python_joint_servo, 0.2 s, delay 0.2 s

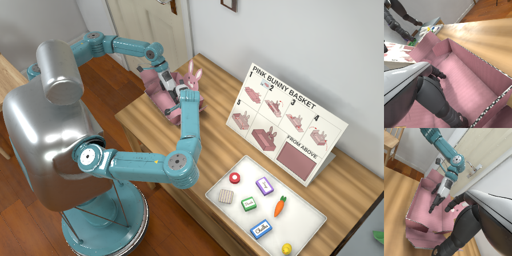R joints 125 54 -107 112 111 -41 -15, 529 -131 132, 6 13 -99, 41 90 14, 96, tips 15 -37 106, 21 80 125, 4 147 107. L joints 91 26 -80 85 98 -62 -38, 553 27 11, 1 1 -100, 1 100 1, 73, tips 15 12 122, 15 -108 123, 6 -44 74. Torso joints 156. Base. Camera 109 -930 1268, 27 49 -83, 80 -59 -8
right.servo_j([2.182, 0.949, -1.859, 1.952, 1.931, -0.715, -0.263])
right.gripper.move(0.096)
right.move_thumb(0.015, -0.037, 0.106)
right.move_index(0.021, 0.080, 0.125)
right.move_middle(0.004, 0.147, 0.107)
left.servo_j([1.590, 0.457, -1.396, 1.479, 1.707, -1.079, -0.670])
left.gripper.move(0.073)
left.move_thumb(0.015, 0.012, 0.122)
left.move_index(0.015, -0.108, 0.123)
left.move_middle(0.006, -0.044, 0.074)
torso.move(0.156)
base.move(0.000, 0.000, 0.000)

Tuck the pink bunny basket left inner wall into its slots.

right.servo_j([2.296, 0.912, -2.025, 2.096, 1.486, -0.604, 0.386])
right.move_thumb(0.016, -0.036, 0.107)
right.move_index(0.021, 0.081, 0.126)
right.move_middle(0.004, 0.153, 0.103)
left.servo_j([1.568, 0.455, -1.398, 1.465, 1.710, -1.064, -0.693])
left.gripper.move(0.057)
left.move_thumb(0.014, 0.006, 0.123)
left.move_index(0.015, -0.113, 0.120)
